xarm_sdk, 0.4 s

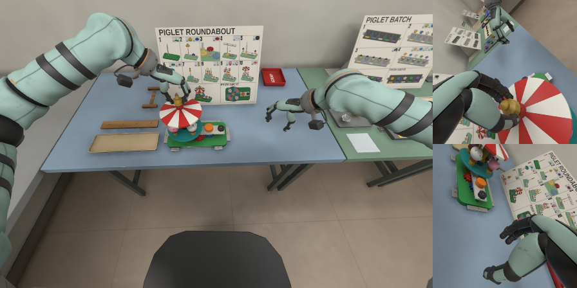R 513 -196 122, 0 0 -100, 70 71 0, 51, tips 13 8 105, 20 71 105, 5 71 106. L 544 130 189, -1 2 -100, -27 96 2, 20, tips 12 -23 104, 20 -56 105, 5 -56 105. Base. Head 1 46. Camera 170 2 518, 54 1 -84, 2 -100 0
right.set_servo_cartesian([513.3, -196.2, 121.9, -179.8, -0.2, 135.5])
right.set_gripper_position(533)
right.move_thumb(12.9, 7.9, 104.6)
right.move_index(20.3, 70.7, 105.3)
right.move_middle(5.4, 71.2, 105.7)
left.set_servo_cartesian([543.9, 129.8, 189.2, 178.8, -0.5, -164.2])
left.set_gripper_position(215)
left.move_thumb(11.9, -23.0, 104.0)
left.move_index(20.4, -56.4, 105.0)
left.move_middle(5.1, -55.7, 104.7)
base.move(0.0, 0.0, 0.0)
head.move(1.0, 46.0)

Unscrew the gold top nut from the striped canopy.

right.set_servo_cartesian([513.3, -196.5, 121.8, -179.8, -0.2, 135.5])
right.set_gripper_position(532)
right.move_thumb(12.3, 7.6, 104.6)
right.move_index(20.3, 70.3, 105.3)
right.move_middle(5.3, 71.4, 105.7)
left.set_servo_cartesian([543.7, 128.4, 190.1, 179.5, -0.2, -113.7])
left.set_gripper_position(54)
left.move_thumb(14.0, -32.2, 101.0)
left.move_index(19.1, -51.7, 104.0)
left.move_middle(5.1, -51.1, 102.8)
base.move(-0.1, 0.0, 0.0)
